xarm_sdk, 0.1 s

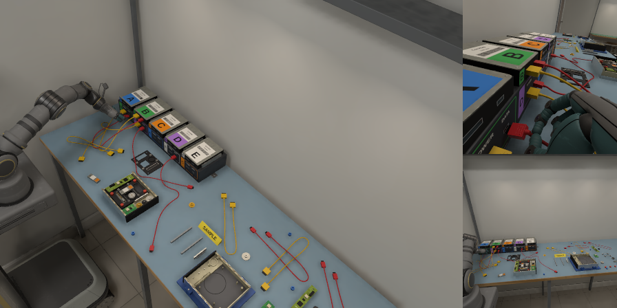R 615 142 33, 60 -7 -80, -12 -99 -1, 0, tips 15 31 90, 18 42 92, 5 37 53. Base. Camera -26 -1078 1203, 54 45 -72, 71 -70 10
arm.set_servo_cartesian([615.3, 142.4, 32.6, -179.5, -36.9, -7.1])
arm.set_gripper_position(0)
arm.move_thumb(15.3, 31.0, 90.4)
arm.move_index(18.2, 41.6, 91.5)
arm.move_middle(5.5, 37.4, 53.3)
base.move(0.0, 0.0, 0.0)

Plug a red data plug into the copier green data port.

arm.set_servo_cartesian([617.6, 142.8, 32.2, -179.5, -36.8, -6.8])
arm.move_thumb(14.8, 36.2, 88.2)
arm.move_index(17.1, 36.0, 87.9)
arm.move_middle(5.5, 37.4, 53.1)
base.move(0.2, 0.0, 0.0)
